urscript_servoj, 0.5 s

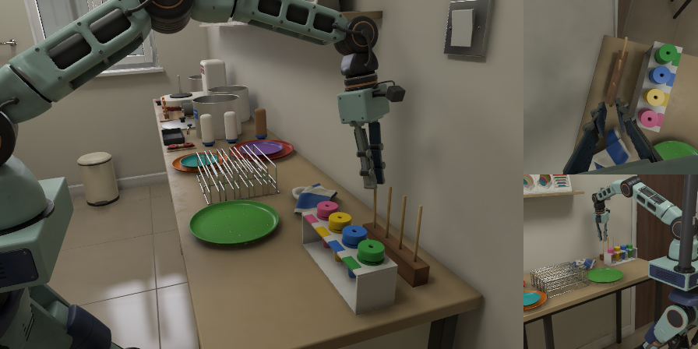R joints -11 56 -22 55 9 65 57, 711 -33 160, 10 -17 -98, -87 -49 0, 22. Torso joints 359. Base. Camera 284 -669 466, 26 89 -37, 95 -30 -5
servoj([-0.1974, 0.9713, -0.3821, 0.9653, 0.1556, 1.1375, 0.9911])
rq_move(215)
set_torso([0.359])
set_base([0.000, 0.000, 0.0000])

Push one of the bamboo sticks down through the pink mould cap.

servoj([-0.1944, 0.9834, -0.3798, 0.9692, 0.1576, 1.1193, 0.9906])
set_base([0.000, 0.000, 0.0001])
